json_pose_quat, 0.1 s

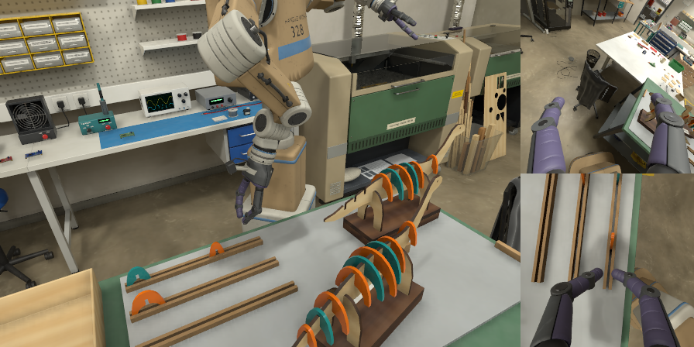R 73 -491 117, -26 -30 -92, -76 66 0, 12, tips 0 -14 146, 0 14 147. L 425 293 438, 78 -35 -52, -12 -90 43, 126, tips 0 75 146, 0 -74 147. Base. Camera 381 -1117 619, -33 81 -49, 94 35 -6
{"right": {"position": [0.073, -0.491, 0.117], "rotation": [0.184, 0.406, -0.891, 0.085], "gripper": 0.012, "thumb": [0.000, -0.014, 0.146], "index": [0.000, 0.014, 0.147]}, "left": {"position": [0.425, 0.293, 0.438], "rotation": [0.224, 0.871, 0.043, 0.435], "gripper": 0.126, "thumb": [0.000, 0.075, 0.146], "index": [0.000, -0.074, 0.147]}, "base": [0.000, 0.000, 0.000]}

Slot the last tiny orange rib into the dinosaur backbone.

{"right": {"position": [0.047, -0.512, 0.096], "rotation": [0.192, 0.380, -0.901, 0.082], "index": [0.000, 0.014, 0.146]}, "left": {"position": [0.424, 0.292, 0.438], "rotation": [0.224, 0.871, 0.043, 0.436]}}
